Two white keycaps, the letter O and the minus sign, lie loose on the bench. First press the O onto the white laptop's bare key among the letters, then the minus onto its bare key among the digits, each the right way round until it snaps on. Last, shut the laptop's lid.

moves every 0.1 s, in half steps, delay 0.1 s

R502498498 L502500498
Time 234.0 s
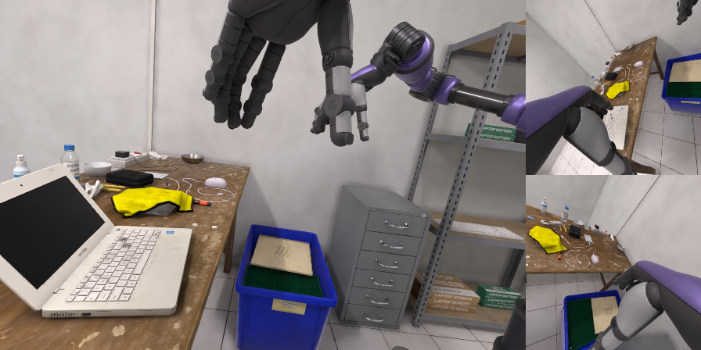C513 R571502494500600500430500572168t526482716i537682718m507683719r478684713l451681680e683440553 L509499358500600500570500429168t526519716i537318718m507317719r478316713l451319680e547507244

L502498498i499500500m500503500
R502498498 Li496500500m500534497r500518502l500504502
Li493500499m501576474r501572489l503539511
Li492500499m503592433r503602448l510593492
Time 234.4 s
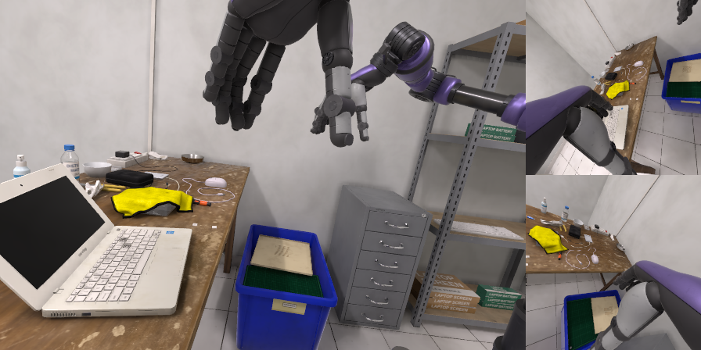C513 R571503494500600500430500572168t526482716i537682718m507683719r478684713l451681680e683440553 L509499358500600500570500429162t526518716i534318718m507342717r478330714l451324682e547507244

Li494500499m503563427r504583408l513603443
Li497500500m503525451r503535422l508562421
Lr501505461l502514441
Lm500501489l500499479
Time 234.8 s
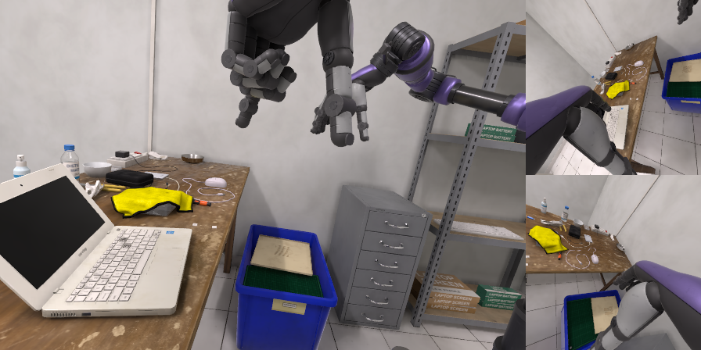C513 R571502494500600500430500572168t526482716i537682718m507683719r478684713l451681680e683440553 L509499358500600499570500429122t526519716i527317717m511424639r482430621l463435619e547507244

Lt500499500m500500492r501500497l501498491
L498502504500496500500t500491502i500508502
L492510516502492500500t500486501i500511502
L483522530502486500500t500485501i500512501
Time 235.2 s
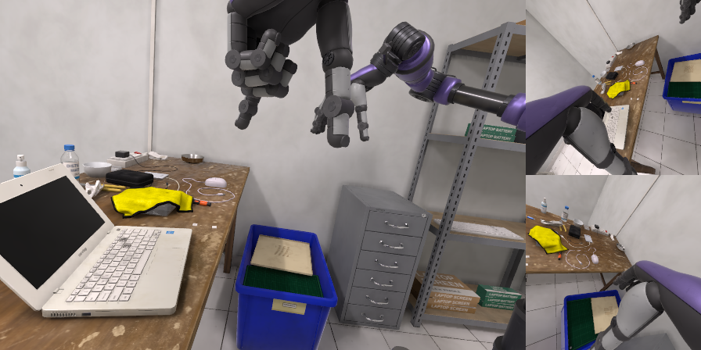C513 R571502494500600500430500572168t526482716i537682718m507683719r478684713l451681680e683440553 L509500359500600500572500430113t527513717i527324719m511424630r483430615l463432605e547506244

L475532539502478502500t500489500i500512500
L471540549504474502500t500488500i500511500
L468542557506472504500t500488500i500511500
L464544559506470504500t500489500i500511500
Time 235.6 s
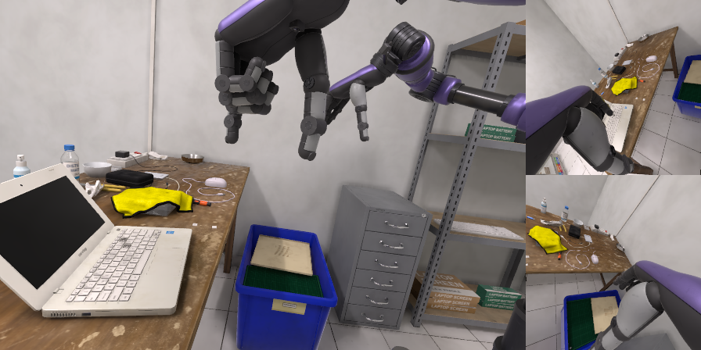C513 R571502494500600500430500572168t526482716i537682718m507683719r478684713l451681680e683440553 L502508369501600500582499443087t527495718i527340720m511424630r483430615l463432604e544499244

L464544559506468506500t500489500i500511500
L464546559508468506500t499490500i499511500
L464546559508470506500t500491500i500511500
L464544557508470506500t500491500i500511500
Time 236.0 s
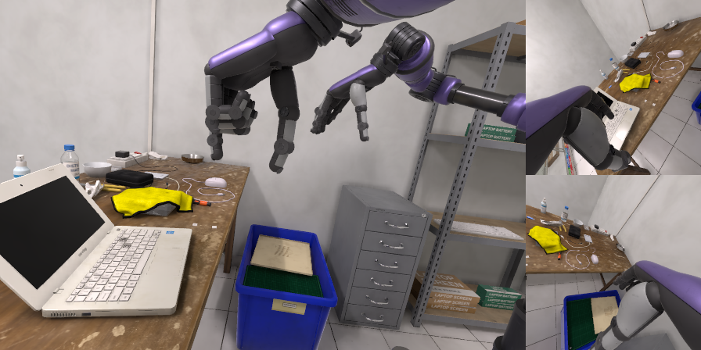C513 R571502494500600500430500572168t526482716i537682718m507683719r478684713l451681680e683440553 L494519382501600501594500465066t526481718i526355720m511424630r483430615l463432604e536481248

L466540555508472506500t500491500i500512500
L468540553508472506500t500491500i500512494e454384577
L466540555508472506500t500491496i501512486e451392597
L466544557508472504500t500490490i502512480
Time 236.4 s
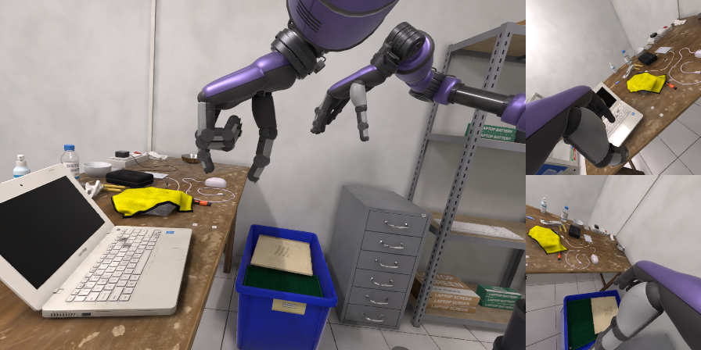C513 R572502494500600500430500572168t526482716i537682718m507683719r478684713l451681680e683440553 L486528394499600503599502487046t526470718i527372715m511424630r483430615l463432604e528456260

L464544559508470504500t500491487i502510486
L464544561508470504500t500497493i502510493
L464546561506470504500t500500498i501510499
L462548561506472504500t501496496i501512500e460462645
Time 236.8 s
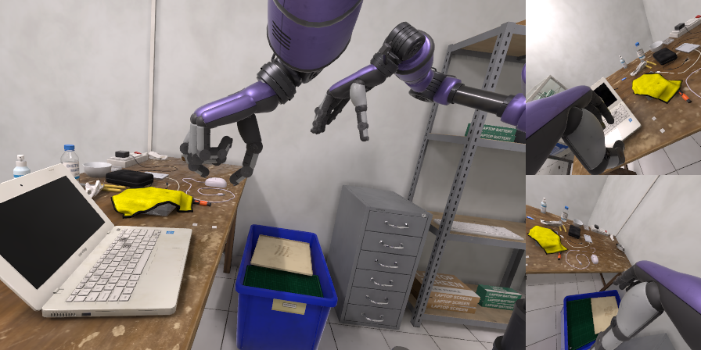C513 R571502494500600500430500572168t526482716i537682718m507683719r478684713l451681680e683440553 L477539408497600505599503511029t527460706i530386698m511424630r483430615l463432604e519438283

L462550561506476506500t502488490i500505500e464484639
L464554561506480504500t502488491i500505500e468500631
L466558559506484504500t501491495e472514623
L466560555504488504500t501495498
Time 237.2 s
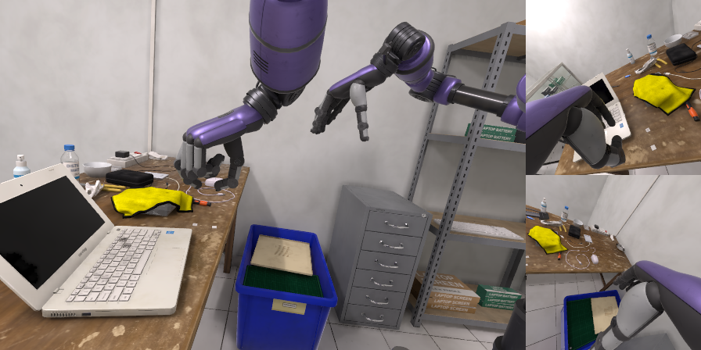C513 R571502494500600500430500572168t526482716i537682718m507683719r478684713l451681680e683440553 L468551421495600506596503529014t529449696i530394699m511424630r483430615l463432604e512432309

L468562553504494504500t501496499i501502499m499499500
L471560551506498504500i501502499
L475554541t501492498i502508496m499500498r499499498l500500498
L481544533t500496501i500501500m499500501r499499500l501500500
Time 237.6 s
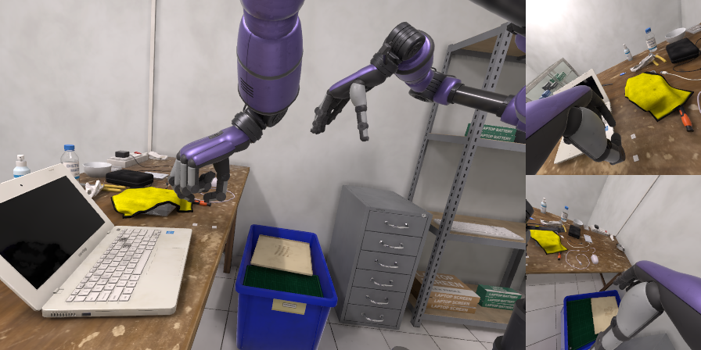C513 R571503494500600500430500572168t526482716i537682718m507683719r478684713l451681680e683440553 L461565433494600506594503534008t530444695i531396698m510424629r483430615l463432604e509436328

L487530524504500504500t500495499i501505498m500500499r500499499l501500499
L494518514t500502501i500497501m500499502r500500501l501500501
L498506506t500500501m499499501r500500501
L500500500l500500501
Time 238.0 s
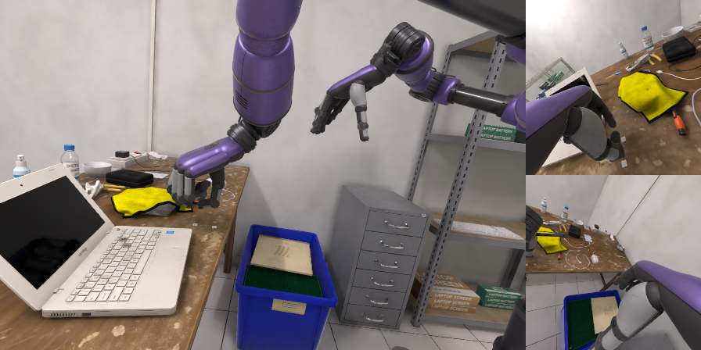C513 R571503494500600500430500572168t526482716i537682718m507683719r478684713l451681680e683440553 L458572438493600506594504535003t530440695i532398697m510424629r483430615l463432604e507439336

hold
hold
Li501499501m499500500
hold
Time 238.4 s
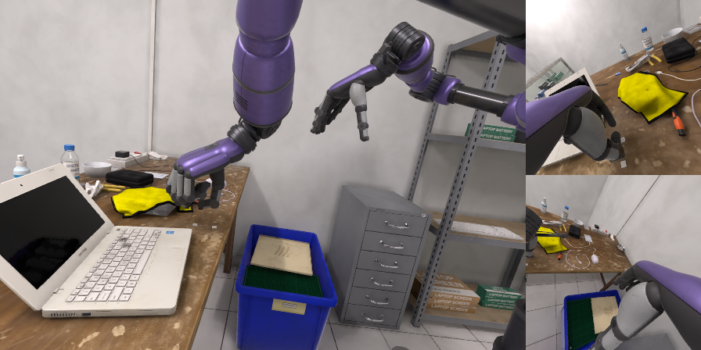C513 R571503494500600500430500572168t526482716i537682718m507683719r478684713l451681680e683440553 L458572438493599507594504534004t530440696i532396698m509423630r483430616l463432605e507440336

hold
hold
hold
L504496498
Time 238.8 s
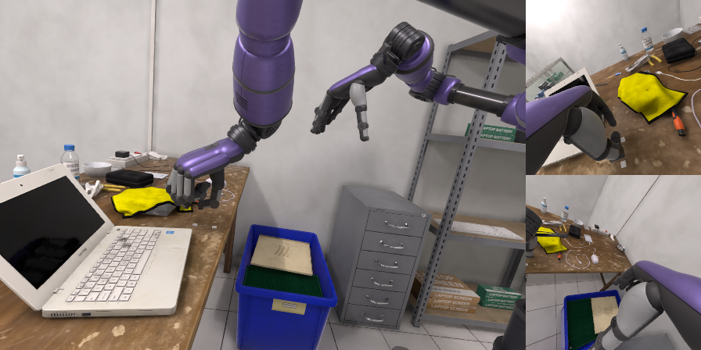C513 R571503494500600500430500572168t526482716i537682718m507683719r478684713l451681680e683440553 L458572438493599507594504534004t530440696i533396698m508423630r483430616l463432605e507440336

hold
hold
hold
L504510496500504500500
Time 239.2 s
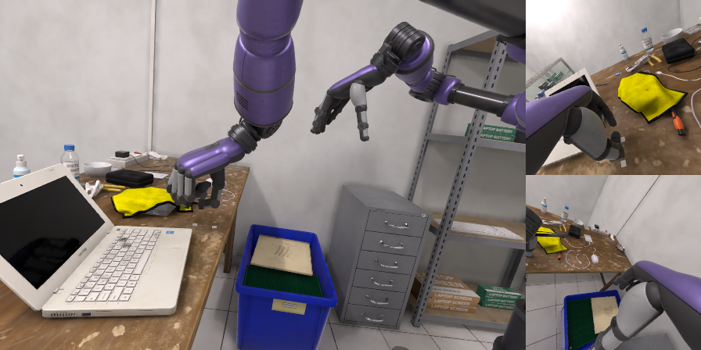C513 R571502494500600500430500572168t526482716i537682718m507683719r478684713l451681680e683440553 L458572438493599507594504534004t530440696i533396698m508423630r483430616l463432605e507440336

L506524496500508500500
L506536496500510500500
L504538498502510500500
L504530500502508500500
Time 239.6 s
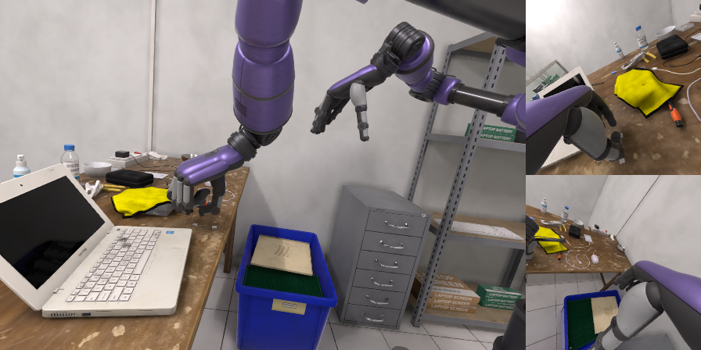C513 R571503494500600500430500572168t526482716i537682718m507683719r478684713l451681680e683440553 L459578438494600507596504529004t530440696i533396698m508423630r483430616l463432605e507442336

L504522496
L504516498502502500500
L502516498e499510532
L500516498e501506542
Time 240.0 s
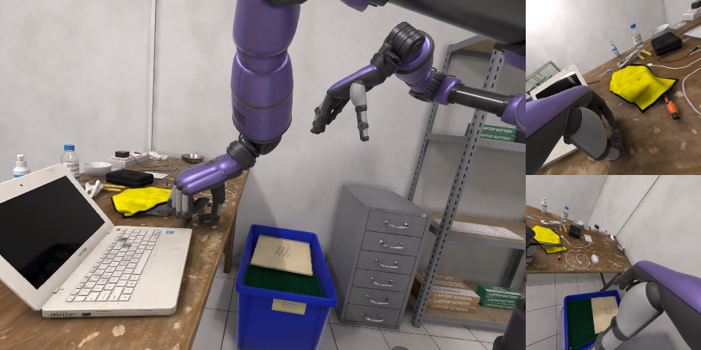C513 R571502494500600500430500572168t526482716i537682718m507683719r478684713l451681680e683440553 L459584438494599508597504525004t530440696i533396698m508423630r483430616l463432605e506444336

L502512498e503500542
L502506496e501506538
Lt500501500
Li499500500
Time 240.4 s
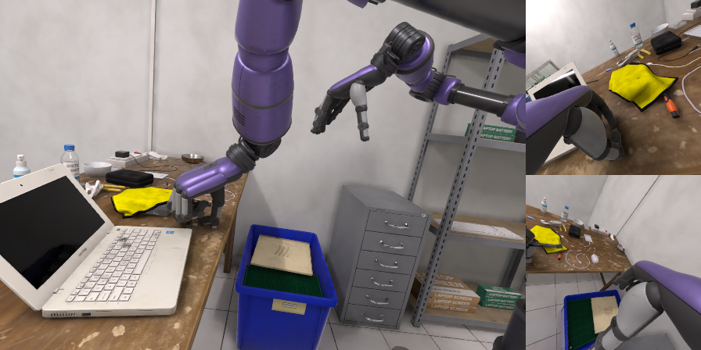C513 R572502494500600500430500572168t526482716i537682718m507683719r478684713l451681680e683440553 L459585438494599509597504525003t529439695i533396698m508423630r483430616l463432605e507442339

Lm501500500
Lt500497501i499504500
Lt500496501
Li499504500
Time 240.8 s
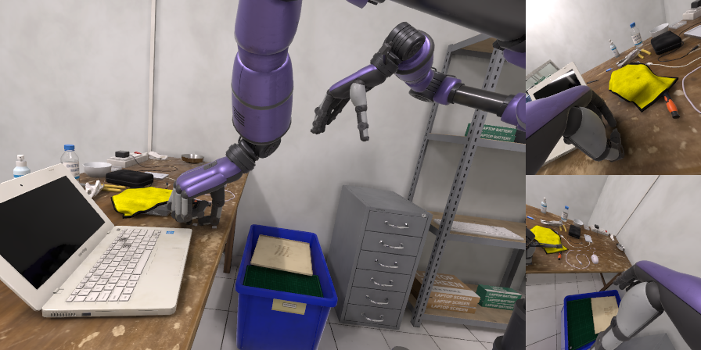C513 R572502494500600500430500572168t526482716i537682718m507683719r478684713l451681680e683440553 L459585438494599509597504525002t529439695i532398698m509424630r483430616l463432605e507442339

Lt500497500i500504500m501500501
Lt500497500i500504500
Li499504500
Lt499497500i499504500
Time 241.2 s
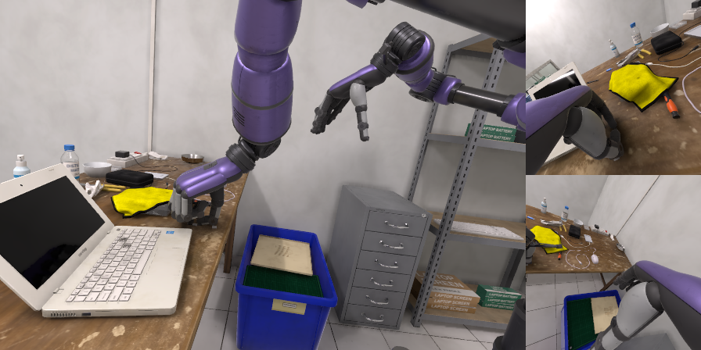C513 R572502494500600500430500572168t526482716i537682718m507683719r478684713l451681680e683440553 L459585438494599509597504526000t530435695i532402698m510424630r483430616l463432605e507442339

Lt500500499i499501500m500500499r500500499l501500499
Lt500498499i500502499m500500495r500500495l501499496
Lm500501494l501499495
Li500503499m500500494r500500495l501499496
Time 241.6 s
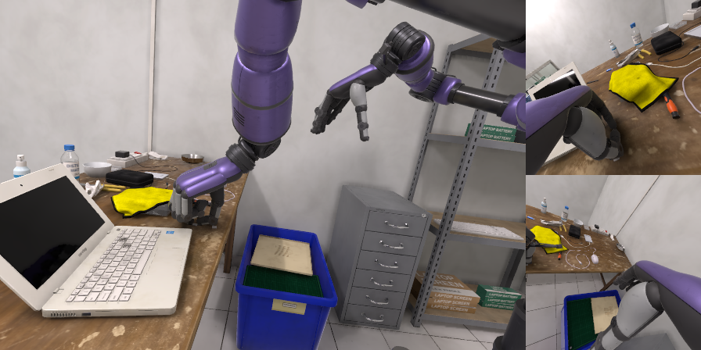C513 R571502494500600500430500572168t526482716i537682718m507683719r478684713l451681680e683440553 L459585438494599509597504526000t529435695i532403697m511424627r483430612l463431602e507442339

Lm500500494r500499495l501499496
Lm500500494r500499495l501499496
Lm500500495r500499495l500499496
Lm500499496r499499496l500499496
